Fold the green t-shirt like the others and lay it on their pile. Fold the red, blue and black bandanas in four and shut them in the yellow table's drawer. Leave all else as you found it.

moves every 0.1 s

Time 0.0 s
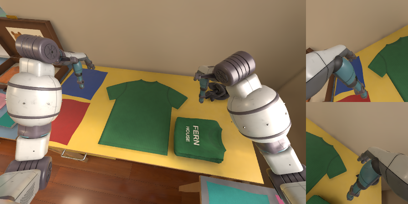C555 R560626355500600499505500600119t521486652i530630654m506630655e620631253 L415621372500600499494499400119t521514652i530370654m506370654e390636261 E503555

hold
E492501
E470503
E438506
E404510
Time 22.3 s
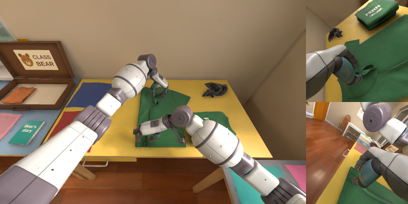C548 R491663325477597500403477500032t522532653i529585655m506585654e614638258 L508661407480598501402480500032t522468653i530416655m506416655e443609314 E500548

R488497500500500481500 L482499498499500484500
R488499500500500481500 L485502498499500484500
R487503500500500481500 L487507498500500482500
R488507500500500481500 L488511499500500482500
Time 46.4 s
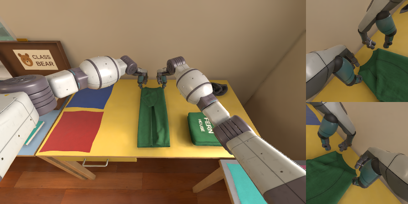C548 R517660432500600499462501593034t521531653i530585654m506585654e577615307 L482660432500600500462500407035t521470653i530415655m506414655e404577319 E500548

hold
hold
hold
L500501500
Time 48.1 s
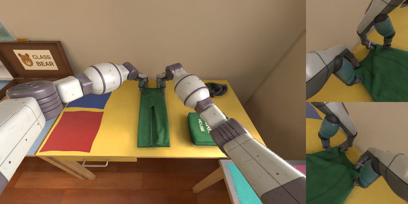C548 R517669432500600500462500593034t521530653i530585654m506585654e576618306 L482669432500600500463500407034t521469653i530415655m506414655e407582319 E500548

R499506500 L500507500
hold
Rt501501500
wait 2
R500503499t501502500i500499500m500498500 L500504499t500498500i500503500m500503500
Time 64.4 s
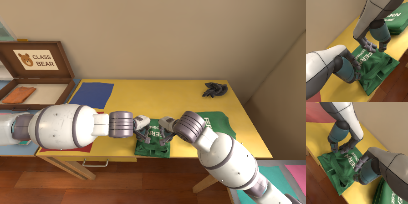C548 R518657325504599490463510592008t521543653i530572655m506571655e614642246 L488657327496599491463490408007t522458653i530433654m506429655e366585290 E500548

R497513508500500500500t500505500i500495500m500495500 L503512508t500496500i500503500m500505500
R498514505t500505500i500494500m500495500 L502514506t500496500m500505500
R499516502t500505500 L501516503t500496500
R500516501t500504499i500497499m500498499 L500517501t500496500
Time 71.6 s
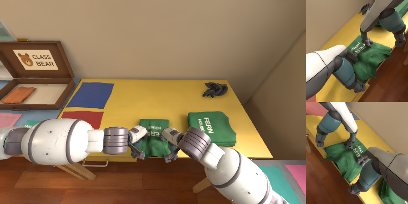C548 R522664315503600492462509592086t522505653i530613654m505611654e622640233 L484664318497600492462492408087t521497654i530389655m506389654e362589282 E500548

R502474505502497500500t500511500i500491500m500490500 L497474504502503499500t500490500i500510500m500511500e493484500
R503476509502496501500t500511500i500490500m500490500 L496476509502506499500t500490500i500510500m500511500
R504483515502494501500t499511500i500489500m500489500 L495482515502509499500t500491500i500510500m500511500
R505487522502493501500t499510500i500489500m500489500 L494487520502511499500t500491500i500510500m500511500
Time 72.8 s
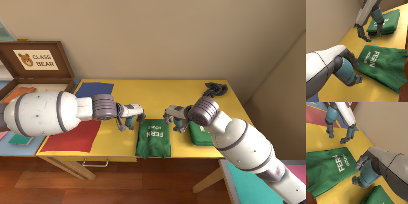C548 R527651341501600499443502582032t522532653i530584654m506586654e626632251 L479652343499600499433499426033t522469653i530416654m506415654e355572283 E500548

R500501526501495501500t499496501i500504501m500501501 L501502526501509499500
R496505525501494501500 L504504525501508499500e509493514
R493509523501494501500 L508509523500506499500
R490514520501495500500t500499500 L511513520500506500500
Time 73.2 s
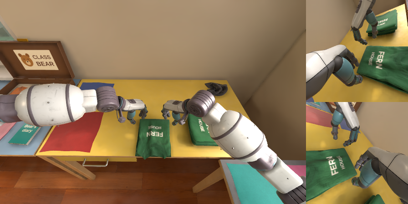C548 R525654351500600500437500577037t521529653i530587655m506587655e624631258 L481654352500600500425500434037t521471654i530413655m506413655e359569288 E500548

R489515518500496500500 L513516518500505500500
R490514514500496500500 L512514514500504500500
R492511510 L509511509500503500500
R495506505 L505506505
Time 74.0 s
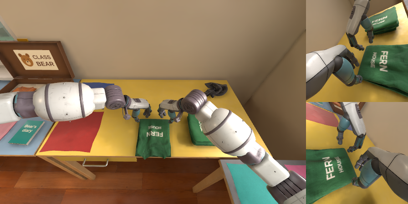C548 R521659356500600500433500574037t521529653i530587655m506587655e619632262 L485659358500600500422500438037t521471654i530413655m506413655e365572295 E500548

hold
R500507499 L501507500
R500512499 L502512499
R500516498 L502516498
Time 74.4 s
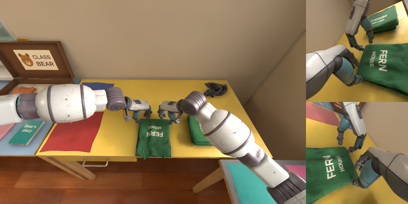C548 R521662356500600499433501574037t521529653i530587655m506587655e619633261 L486662357500600500421500438037t521471654i530413655m506413655e366573295 E500548

R499515499 L501515500
R499516499 L501516499
R499515499 L501515499e503505501
R500512499 L502511499
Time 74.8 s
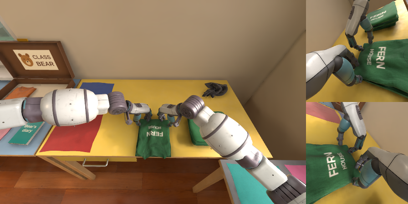C548 R521668356500600500433500574037t521529653i530587655m506587655e618634259 L486668357500600500421500438037t521471654i530413655m506413655e367576295 E500548

R500508499i500500499 L502507500
R500505500 L501505499
hold
hold
hold
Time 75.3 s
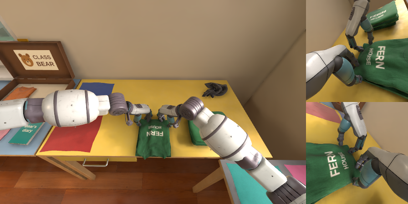C548 R521669356500600500433500574037t521530653i530587654m506587655e618635259 L487669357500600500422500438037t521471654i529414654m506413655e368577295 E500548

hold
Ri500499501
Ri500501501m500498500 Lt500497500m500501500
Rt500504500i500498500m500495499 L500503501t500494500i500503501m500505500
R500503501i500495500m500494499 L501503501t500493500i500504501m500506500
R499503502t500504500m500494500 L502503502t500494500i500505500m500506500
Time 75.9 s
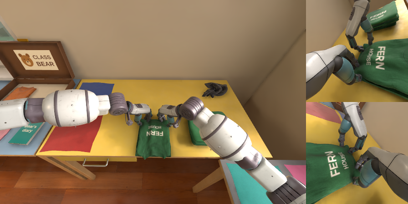C548 R520669356500600500433500574030t521533653i530585655m506582654e618635259 L487669358500600500421501438027t521465654i529417655m506418655e368577295 E500548

R498503503t500504500i500495500m500495500 Lt500495500i500507500m500506500
Rt500504500i500494500m500495500 L501504501t500495500i501507500m500506500
R499503502t500504500i500494500m500495500 L501503501t500495500i501506500m500506500
R499503502t500504500i500494500m500495500 L502504501t500494499i500507499m500507499
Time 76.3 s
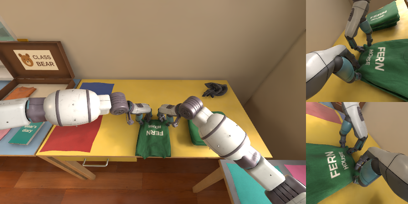C548 R520669357499600500433500574021t521536653i530580655m506576655e617635259 L488669358500600500421501438015t521460654i530424655m506425655e369577296 E500548

R498504503t500505500i500493500m500495500 L501504502t500494499i500507499m500507499
Rt500505500i500493500m500494500 L501504502t500494499i500506499m500506499
R499504502t500505500i500493500m500494500 L501504501t500495500i500501500m500505500
R499504502t500506500i500497499m500494500 L501504501t500495500i500499500m500505500
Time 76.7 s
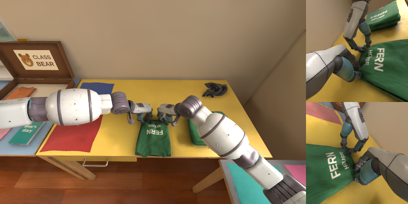C548 R519669358499600500433499574011t521540654i530574656m505569655e616635260 L489669359500600500421501438006t521456654i530428655m506431655e369578297 E500548

R499504502t500506500m500494500 L501504501t500495500m500506500
R499504502t500507499m500493499 L501504502t500493499m500507499
R499504502t500508499m500493499 L502503502t500492499m500507499
Rt500506498i500498499m501497498 Lt501488496i500504499m500505497
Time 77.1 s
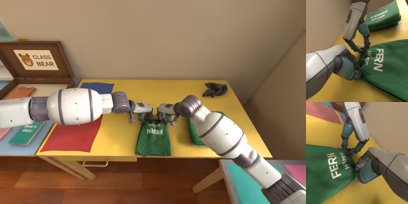C548 R518669359500600500433500574004t522544654i530573654m505565656e615636261 L490669360500600500421500438001t521454654i530429654m505435656e370578298 E500548

Rt501518494i500490497m501493496 L500504501500500500500t502475491i499513496m501509495
Rt503531488i499482494m501489494 Lt504465484i499521492m501513493
Rt504536485i499479492m501486493 Lt504464484i499521491
Lm502513493
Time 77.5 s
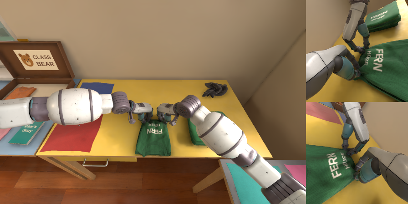C548 R518669359500600500433500574000t522547653i529570654m505564655e615636261 L490669360501600501421501438000t521452654i528430654m504436655e370578297 E500548

Ri500480491
L499503501
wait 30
R501502500 L499502500
R503495500 L497495500
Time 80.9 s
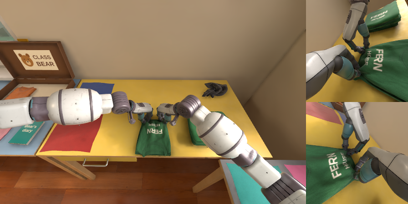C548 R518669358500600500433500574000t522547653i529570654m504564655e615636261 L490669360500600501421501438000t521452654i528430654m507436655e370578297 E500548

R505487500 L495487500500498500500
R506481499 L495480500500497500500
R505478498 L496478499500497500500
R504477498 L496478498500498501500e495487500
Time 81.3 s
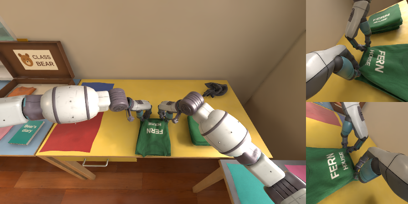C548 R520663358500600500433500574000t522547653i529570654m504564655e617634262 L488662359501600501423501436000t521451654i528430654m507436655e368575296 E500548

R503478498 L497479498499498501500
R503479498i500479491 L497479498
R503479497 L498479497500499500500
R502478497 L498478497500498500500
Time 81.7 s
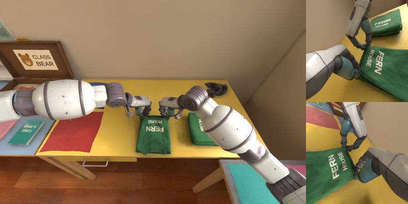C548 R521654357500600500433500574000t522548653i529570654m504564655e619631264 L487654358500600500424500435000t521451654i528430654m507436655e365570295 E500548

R502479497 L498479497
R502483498 L498483498
R502489499 L498490498
R501495500
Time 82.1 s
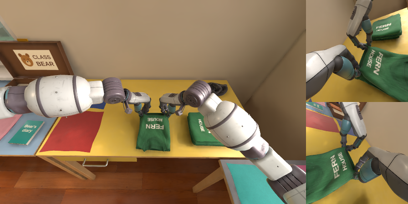C548 R521647356500600500433500574000t523548653i529570654m504563655e619629266 L487647357501600500425500433000t521451654i528430654m507436655e364568294 E500548

L498499500
L498500501
hold
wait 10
R501489495 L499489495e497492499
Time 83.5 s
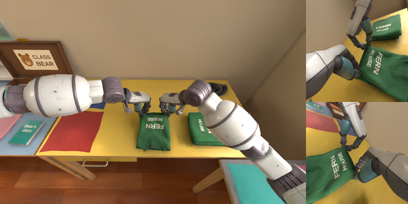C548 R521646356500600500433500574000t523548653i529570654m504563655e619629267 L487646357501600500425500433000t521451654i528430654m507436655e364568294 E500548

R501477490 L500477490e495487498
R501468488 L500469487e493484497
R500469488 L499470486e494486497
R500469490 L499469489e494485497
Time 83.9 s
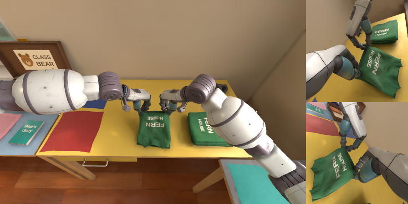C548 R521636352500600500433500574000t523548653i529570654m504563655e621627269 L488636352501600500425501433000t521451654i528430654m507436655e361562293 E500548

R500468492 L499468492e495484498
R501468494 L499468493e497484499
R500468495 L499469493e497485499
R500466496500500500500 L499467495e497484499
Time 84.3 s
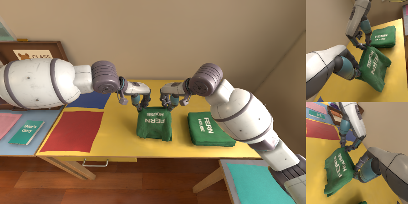C548 R521623349500600500433500574000t523548653i529570654m504563655e621623274 L488623349501600500425501433000t521451654i528430654m507436655e359556292 E500548

R500467496 L499468495e499484500
R501467497 L499467496e499484500
R501467497 L499467496e499483500
R500467498 L499467497
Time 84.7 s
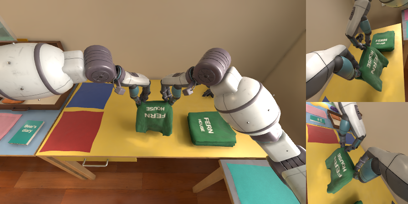C548 R521610347500600500433500574000t523548653i529570654m504563655e620619281 L488610347501600500425501433000t521451654i528430654m507436655e358550292 E500548

R501468499 L499468498
R501474499 L499475499
R501482500 L499483500
R500491500 L499492500
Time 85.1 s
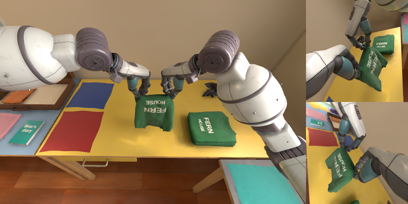C548 R521599347500600500433500574000t523548653i529570654m504563655e618614287 L488600347501600500426501433000t521451654i528430654m507436655e358546292 E500548

hold
hold
hold
hold
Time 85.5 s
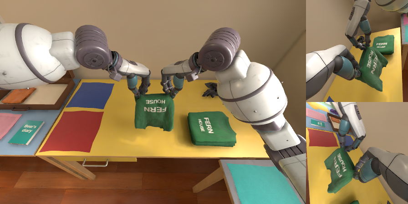C548 R521599347500600500433500574000t523548653i529570654m504563655e618614287 L488599347501600500426500433000t521451654i528430654m507436655e358545292 E500548

hold
hold
B500499500
B500495500
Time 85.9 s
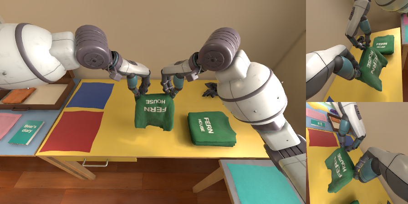C548 R521599347500600500433500574000t523548653i529570654m504563655e618614287 L488599347501600500426500433000t521451654i528430654m507436655e358545292 E500548

B500488500
B500481500
B500474499
B500469499
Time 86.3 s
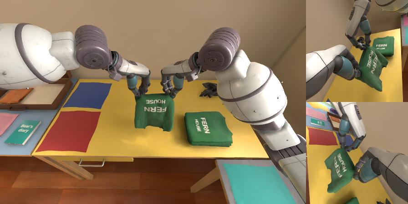C548 R521599347500600500433500574000t523548653i529570654m504563655e619614287 L488599347501600500426501433000t521451654i528430654m507436655e359545292 E500548

B500466499
B500464500
B500464500
B500466500
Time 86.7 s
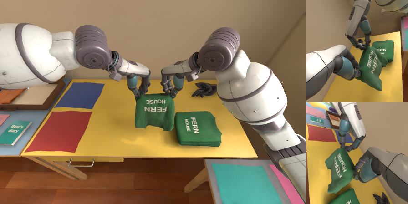C548 R521599347500600500433500574000t523548653i529570654m504563655e618614287 L488599347501600500425500433000t521451654i528430654m507436655e358545292 E500548

B500470499
B500475499
B500481499
B500489500
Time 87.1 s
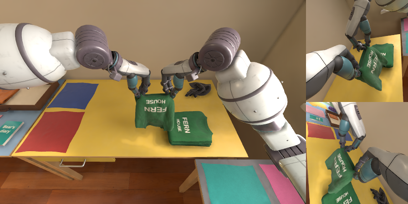C548 R520599347499600500433500574000t523548653i529570654m504563655e617614287 L487599347500600500425500433000t521451654i528430654m507436655e358545292 E500548

hold
hold
L498500500 B500500500
R499500500500500500500
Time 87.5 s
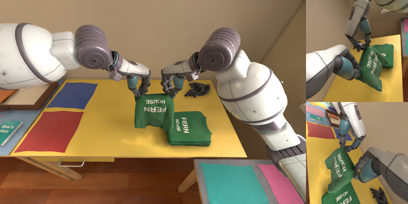C548 R521599347500600500433500574000t523548653i529570654m504563655e619614287 L488599347501600500426500433000t521451654i528430654m507436655e359545292 E500548

hold
hold
hold
hold
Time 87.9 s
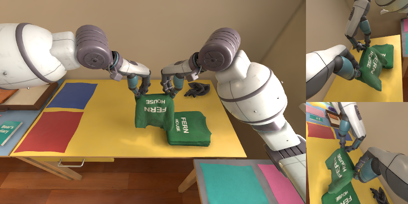C548 R520599347499600500433499574000t523548653i529570654m504563655e618614287 L488599347500600500425500433000t521451654i528430654m507436655e358545292 E500548

hold
hold
hold
hold
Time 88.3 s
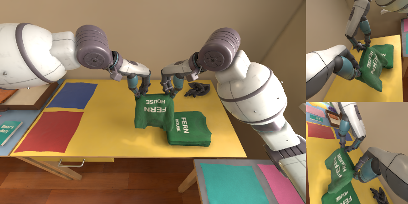C548 R520599347499600500433500574000t523548653i529570654m504563655e618614287 L488599347500600500426500433000t521451654i528430654m507436655e358545292 E500548

hold
hold
hold
hold
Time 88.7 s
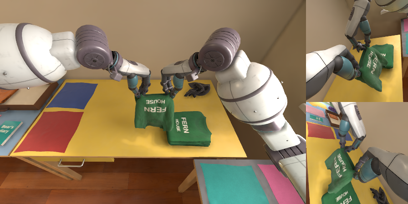C548 R520599347499600500433500574000t523548653i529570654m504563655e618614287 L488599347500600500426500433000t521451654i528430654m507436655e358545292 E500548

hold
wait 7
R509500506500495500500 L508500498500494500500
R517500512500489500500 L518500495500489500500
R523500516500486500500 L525500493500486500500
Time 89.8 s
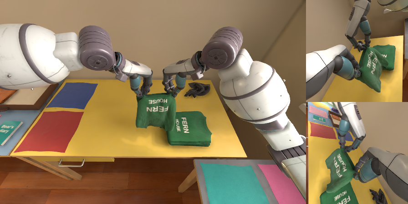C548 R523599349500600500428500569000t523548653i529570654m504563655e621613286 L491599346501600500431501428000t521451654i528430654m507436655e361546295 E500548

R524500516500486500500 L527500493500485501500
R522500515500486500500 L526500493500485501500
R520500515500486500500 L525500493500486500500e528498525
R519500514500487499500 L524501493500486500500
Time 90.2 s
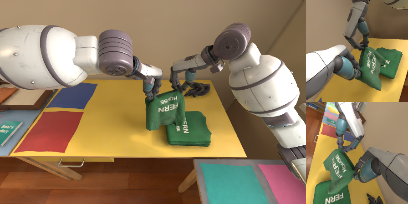C548 R532599355499600500416499554000t523548653i529570654m504563655e625610285 L501599343501600500447500415000t521451654i528430654m507436655e371546305 E500548

R519500512500487499500 L524500493500486500500
R519500511500486500500 L526501493500485501500
R519500511500486500500 L527500493500485501500
R519500510500486500500t502533485 L527501493500486501500e543498526
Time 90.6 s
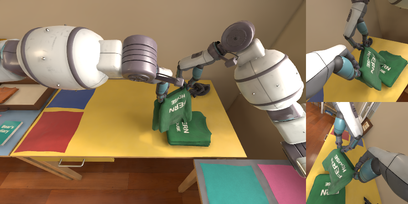C548 R539599359500600500407500537000t524548653i529570654m505563655e627607285 L512599341501600500465500406000t521451654i528430654m507436655e385547315 E500548

R518500508500487500500m502488494 L527501493500486501500e542497524
R517500506500486500500 L527501493500486501500e545498523
R516499504500486499500 L528499493500486501500e547499521
R516502503500486499500m503488494 L528501492500486501500e547501519
